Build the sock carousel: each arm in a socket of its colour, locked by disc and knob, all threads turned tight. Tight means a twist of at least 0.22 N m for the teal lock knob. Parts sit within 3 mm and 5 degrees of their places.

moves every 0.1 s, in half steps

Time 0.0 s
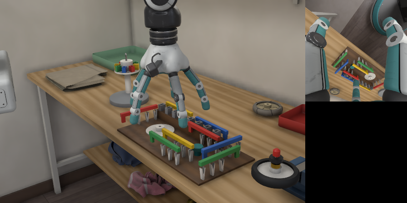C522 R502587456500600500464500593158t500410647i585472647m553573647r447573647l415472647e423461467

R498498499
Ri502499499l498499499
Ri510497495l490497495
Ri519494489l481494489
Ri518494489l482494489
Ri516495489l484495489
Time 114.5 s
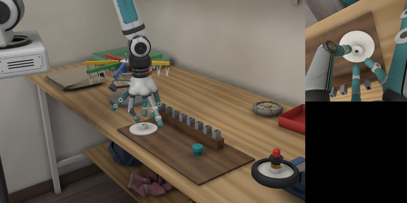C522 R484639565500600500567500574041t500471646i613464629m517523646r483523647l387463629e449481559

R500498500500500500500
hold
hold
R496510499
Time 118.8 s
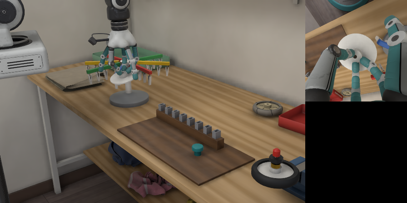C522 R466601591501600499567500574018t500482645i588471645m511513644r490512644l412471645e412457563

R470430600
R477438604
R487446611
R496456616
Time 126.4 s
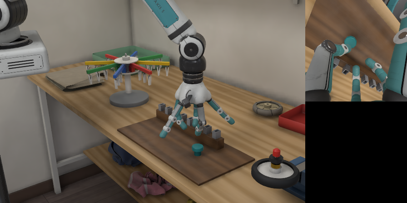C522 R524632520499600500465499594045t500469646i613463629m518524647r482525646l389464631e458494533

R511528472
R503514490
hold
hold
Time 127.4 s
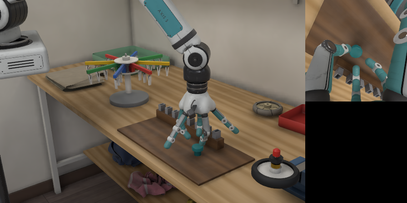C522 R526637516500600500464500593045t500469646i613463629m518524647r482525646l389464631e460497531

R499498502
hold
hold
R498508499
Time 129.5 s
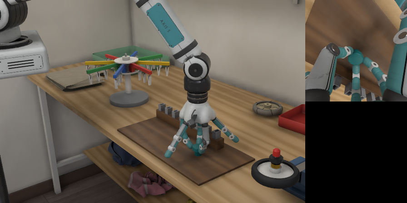C522 R526644516500600500465500593031t500476647i613463629m514518647r486519647l389464631e462503530

R497500501t500518490i496501504m490486491r509487492l503501502
R497488501t500523485i494502506m487482487r513482488l505502505
R497472503t500522487i493502506l505502504
R491448516498496499500t500522487i493503506l504501503
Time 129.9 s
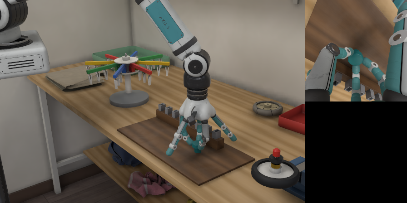C522 R526641517500600500464500593028t500478645i606465636m512517646r486518646l396466637e462501531

R480430536498492499500i494502505m488482488l504501503
R469424564500484500500i496502503l506502504
R460428584502474501500
R454436597500468500500
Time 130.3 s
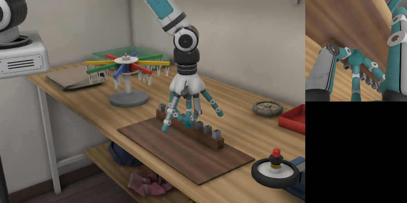C522 R519625532500600500451500587028t500478645i600468640m513517646r486518646l402468641e454487538

R451442600500464500500i498500501l503501502
R450448602502458501500i497501502l503501502
R450450604501454503500
R450454604501450503500i497501502
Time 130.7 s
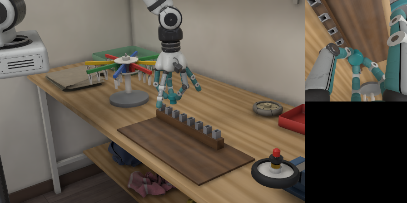C522 R508614554500600499425501566028t500478645i598468641m513517646r486518646l405469643e444474550

R449458605502446501500
R449460605502444501500
R449462605499444502500
R449464605499444502500
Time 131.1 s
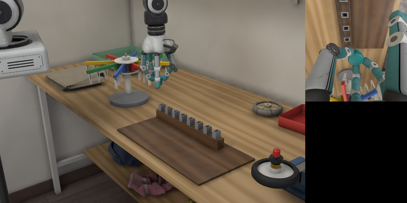C522 R497606578500600499405501530028t500478645i596469642m513517646r486518646l405469643e433467560

R449464605502444501500
R449466605502444501500
R449468605502444501500
R449470607501446503500
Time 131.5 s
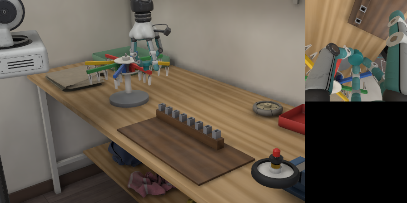C522 R486599602500600499401500487028t500478645i596469642m513517646r486518646l405469643e424463568

R449472607501448503500
R449472607502452501500
R449474607502456501500
R449478605502460501500
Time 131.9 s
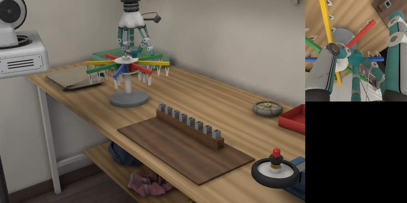C522 R475593626500600499412500453028t500478645i596469642m513517646r486518646l405469643e417462576

R450482602502466501500
R458486585502478501500
R468494565502488501500
R481502538
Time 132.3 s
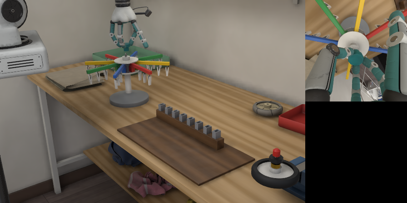C522 R466591643500600499420500440028t500478645i596469642m513517646r486518646l405469643e414464583

R491508516
R497506503502500501500
hold
hold
hold
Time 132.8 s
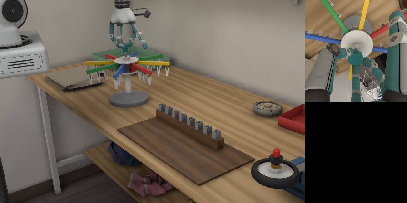C522 R466593645500600500420500440028t500478645i596469642m513517646r486518646l405469643e415465585

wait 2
R500498494
hold
Rt500521488r513483488
hold
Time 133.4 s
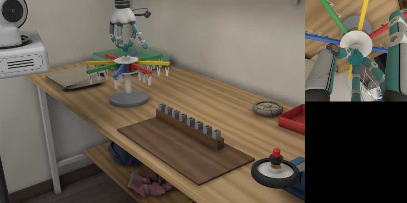C522 R466593644500600500420500440028t500478645i596469642m513517646r486518646l405469643e415465584

hold
hold
R499502496501500503500
R499506496
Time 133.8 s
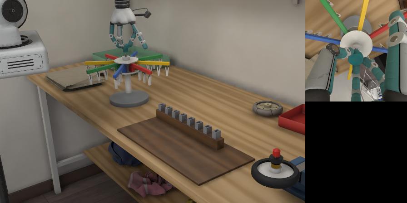C522 R466593644499600500420499440028t500478645i596469642m513517646r487518646l405469643e415465585

R499506496499500502500
R499506497
R499506497
R499506497
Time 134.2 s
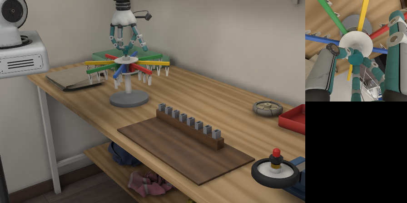C522 R466595644498600500420499440028t500478645i596469642m513517646r487518646l405469643e416466585

R497506497
R497506497
R499506497
R499506497
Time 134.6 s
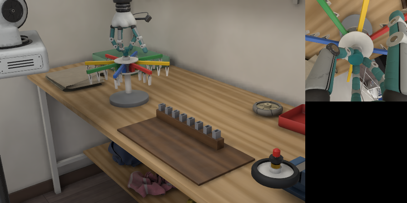C522 R466597644498600500420499440028t500478645i596469642m513517646r487518646l405469643e417467586

hold
hold
R499502497501516498500
R499502497499538497500
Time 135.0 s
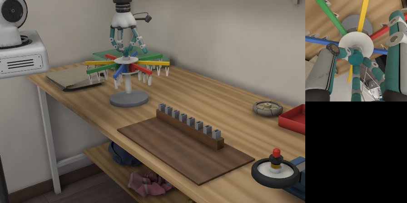C522 R466597644499600500417499444028t500478645i596469642m513517646r487518646l405469643e417467586

R499502497499568497500
R499502497500592500500
R499502497500604500500
R499502497500608500500
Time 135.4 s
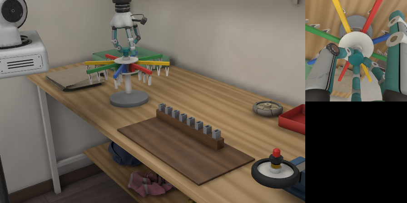C522 R466597644500600500400500502028t500478645i596469642m513517646r487518646l405469643e416467586

R499502497500608500500
R499502497500606500500
R499502497500606500500
R499502497500608500500
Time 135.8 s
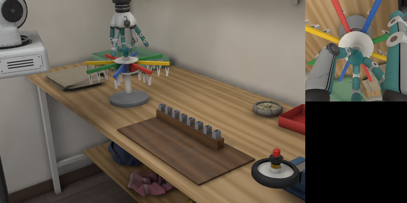C522 R466597644500600500432500573028t500478646i596469642m513517646r488518646l405469643e416466586

R499502497500608500500
R499502497500606500500
R499502497500606500500
R499502497500608500500r511482488
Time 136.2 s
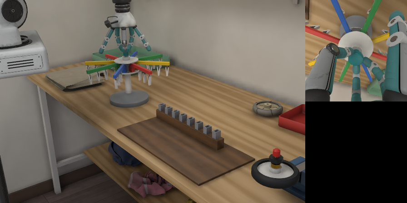C522 R466597645500600500505500600028t500478646i596469642m514517646r488518645l405469643e416466586

R499500497500608500500
R499500497500608500500
R499500497500608500500
R499500497500606500500
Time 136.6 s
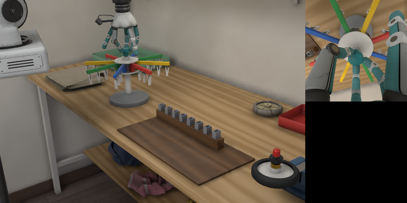C522 R466597645500600500575500566028t500478646i596469642m513517646r487518645l405469643e416466586

R499500497500606500500
R499500497500608500500
R499500497500608500500
R499500497500606500500
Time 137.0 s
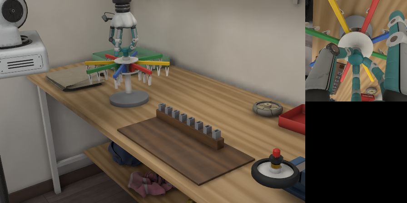C522 R466597645500600500600500492028t500478646i596469642m513517646r487518645l405469643e416467586

R499500497500606500500
R499500497500608500500
R499500497500608500500
R499500497500608500500
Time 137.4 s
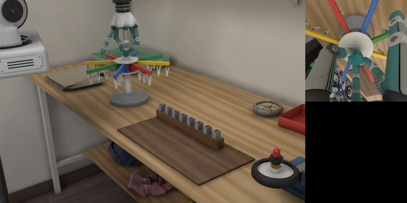C522 R466597644500600500564500423028t500478646i596469642m513517646r487518645l405469643e416467586

R499500497500608500500
R499500497500606500500
R497500497500606500500
R497500497500608500500
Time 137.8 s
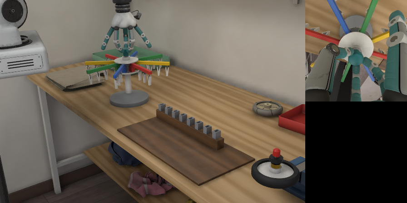C522 R466597644500600500490500401028t500478646i596469642m513517646r487518645l405469643e416467586

R499500497500588500500
R499500497500546500500
hold
hold
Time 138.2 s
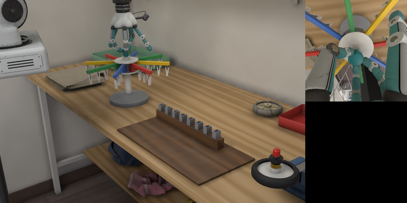C522 R466597644500600500452500412028t500478646i596469642m513517646r487518645l405469643e416467586

R499500497500498500500t500517490m489486491r509485491
R499500497500496500500t500507497m496495497r503494497
R499500497500492500500t500499500m501500500r500501500
R499500497500488500500m501500500
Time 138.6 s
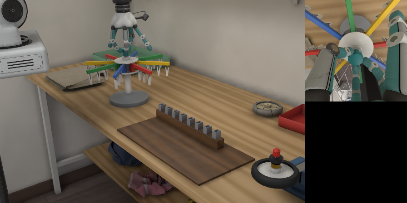C522 R466597644500600500455499411030t500477646i596469642m513518646r486518646l405469643e416467586

R499500497500474500500t500499500m501500500r500501500
R499500497502454501500m501500500
R499498497502428501500t500498500m502502500r499502500
R499498497500408500500t500497499m503503499r499503499
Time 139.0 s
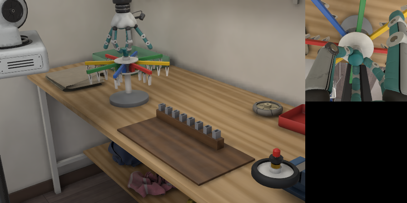C522 R466597644500600500488500401033t500475646i596469642m515519647r485520646l405469643e417467586

R498498499500398500500t500497499m502502499
R498498499500396500500i501500499r499502500l499500499
R499496497502396501500t500499501i508497494m501502501l491497494
R499498497502396501500i512496491m501502501r499501501l490496493
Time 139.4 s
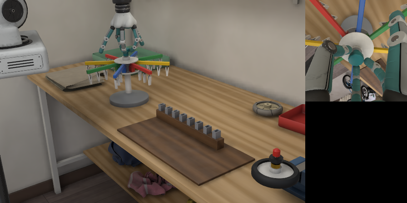C522 R466597645500600500561500421039t500472645i597469641m517521646r484522646l404469642e416467586

R499498497500398500500t500499501i513496490r499501501l489496492
R499498497500398500500i510497492l492497493
R499498497500396500500m500501500l492498493
R499498497500396500500i504499497l494498494
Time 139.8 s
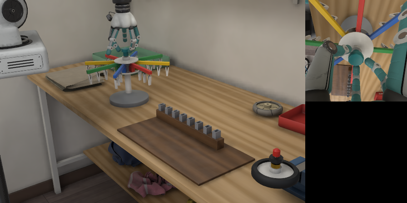C522 R466597644500600500599500486041t500471646i611464631m517523647r483523646l392465633e416467586

R497498497502396501500i502499498l495499496
R499498497502396501500
R499498497500398500500
R499498497500398500500
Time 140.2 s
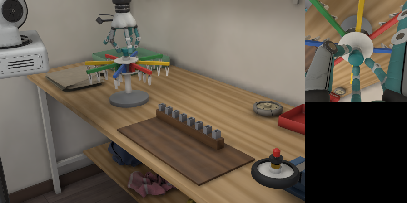C522 R466597644500600500580500560042t500471646i611464631m517523647r483523646l387464629e416467586

R499498497500396500500i502499498
R499498496500396500500
R499498497500396500500
R499498497500398500500i501500499
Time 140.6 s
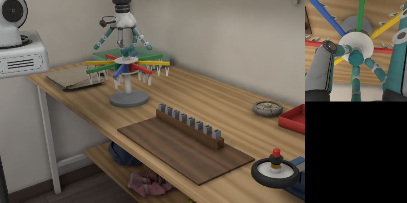C522 R466597644500600500514500599042t500471646i613463629m517523647r483523646l387464629e416467586

R499496497500398500500
R497496495500396500500
R499498496502396501500
R499498497502396501500
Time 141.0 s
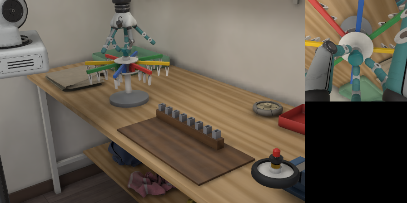C522 R466597644500600500440500580042t500471646i613463629m517523647r483523646l387464629e416466586

R499498497500396500500
R499498497500398500500
R499498497500398500500
R499498497500396500500
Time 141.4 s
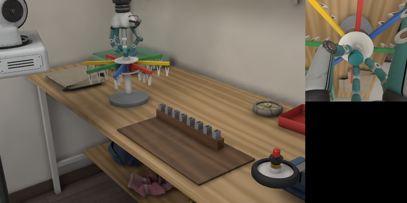C522 R466597644500600499401500515042t500471646i613463629m517523647r483523646l387464629e416467586

R499498497502396501500
R501498498502396501500
R501498496500416500500
R499498497500458500500
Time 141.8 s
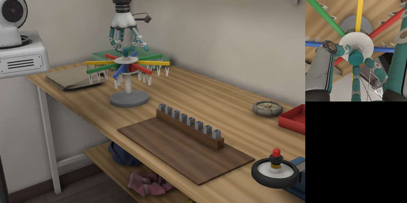C522 R466597644499600499417499445042t500471646i613463629m517523647r483523646l387464629e417467586

hold
hold
hold
R499498496501502498500t500503500m498498500r501498500
R499498496503504499500t500505500m497496500r503496500
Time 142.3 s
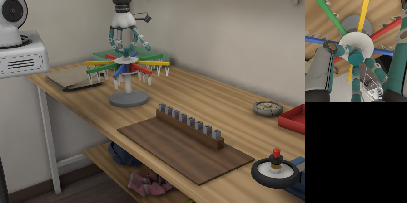C522 R466597644500600500419500441041t500471646i613463629m517523647r483523646l387464629e416466586

R499498497503508499500
R499498497500514500500t500505500m497496500r503496500
R499498497500526500500t500505500m497496500r503496500
R499498497500544500500t500499500m497496500r500499500
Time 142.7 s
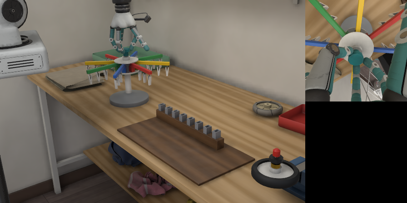C522 R466597644500600500413500451032t500476647i613463629m514519647r486520647l387464629e416466586

R499498496500572500500t500504498i499500501m497497498r502496498
R499500497500594500500t500514493i496501504m493490494r507489494l503500502
R499500497500602500500t500523487i494502505m488486489r511483489l506501505
R499498497500602500500t500524485i494502506m487484488r512480487l506502506
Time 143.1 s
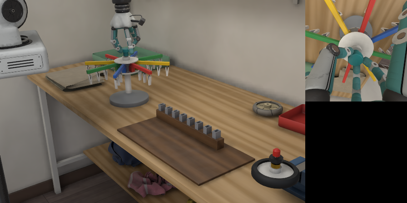C522 R466597644500600500401500513029t500478646i610464632m514517646r487520647l390464631e416466586

R499498497500602500500i494502505m486484488r512480487l506502505
R498498499500604500500t500523486i494502505l506502505
R498498499502604501500t500522487i494502505l507502505
R499498497502604501500i494502504
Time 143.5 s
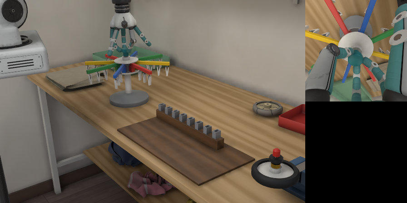C522 R466597644500600500439500579028t500478646i603466637m513517646r488520646l399467639e416466586

R501498498500604500500
R501498498500602500500
R501498498500602500500i496501503r511479487l497499498
R501498498500604500500i494502503
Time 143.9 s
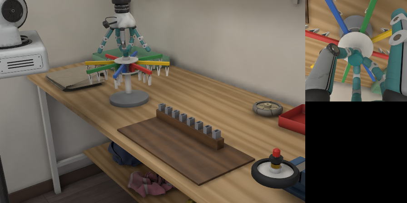C522 R466597644500600500512500599028t500478646i599468640m513517646r488520646l404469642e416466586

R501498498500604500500i495502503m485485488
R501498496500604500500i499500500
R501498496500604500500i498501501
R501498496500604500500
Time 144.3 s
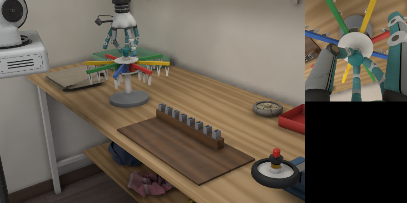C522 R466597645500600500579500562028t500478646i594469643m513517646r488520646l402468642e416466586

R501498496502604501500
R500498494502602501500
R500498494500602500500i498500501r511479487
R499498496500604500500
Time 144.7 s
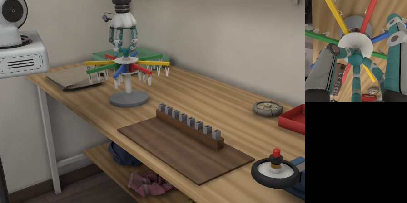C522 R466597645500600500599500489028t500478646i592470644m513517646r488519646l402468641e416466586

R500498494500604500500
R500498494500604500500
R498498493500604500500
R498498493500604500500
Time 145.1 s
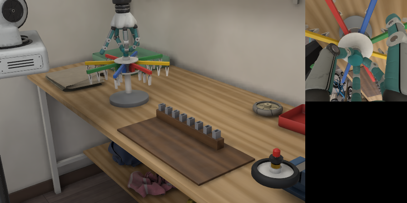C522 R466597645501600500562500422028t500478646i591470645m513517646r487519646l402468641e416466586

R497498495500604500500
R497498495500602500500
R497498495502602501500
R497498495502604501500m485486489r510478487
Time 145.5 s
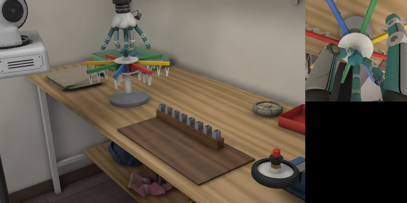C522 R466597644500600500490501401028t500478646i591470645m513517646r487519646l402468641e416466586

R497498495500584500500
R497498497500542500500
R496498499500512500500
Rm487485489r513480487
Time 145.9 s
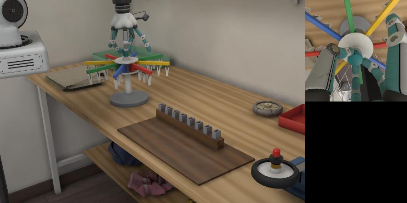C522 R466597644500600500452501412028t500478646i591470645m511518646r485518646l402468641e416466586

hold
Rt500513494m493491495r508488494l499500499
R497498497500496500500t500501500m499499500r501499500l499500500
R497498497500492500500t500499500m500501500r499500500
R497500497500490500500
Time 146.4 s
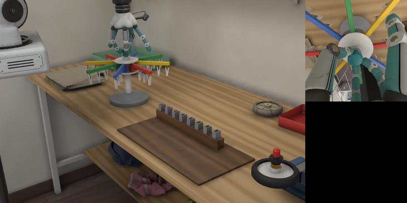C522 R466597644501600500454500411031t500476647i591470645m512519647r485519647l403468642e416466586

R496500499500482500500t500500499m500501499r499500499
R499498497500464500500t500500499m500501499r499501499l501500501
R499498497500442500500t500496499m502503499r497504499l500500501
R499498497500420500500m503503499r498504500l501500501
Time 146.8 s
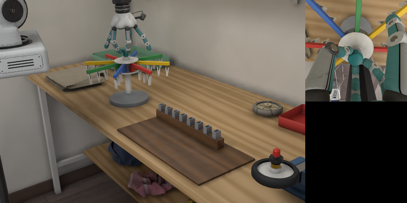C522 R466597644500600500479500402034t500474646i591470645m513521646r484520646l402468641e416466586

R499498497500404500500m502502500l501500500
R499498497500396500500i510497494m502502501l493498495
R499498497500396500500t500499501i516495490m502501501
R499498497500396500500i516495489m502501501r501501500l490497493
